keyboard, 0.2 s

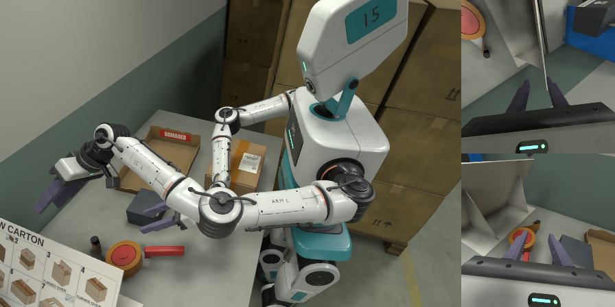R -187 757 573, -86 50 -5, -6 0 100, 55. L -396 597 484, -65 74 -20, -32 -50 -80, 45. Base. Camera 911, 6 62 78, 99 -10 0

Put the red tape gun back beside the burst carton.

R> s1 L> d1 f1 s1 B -2 0 0.2
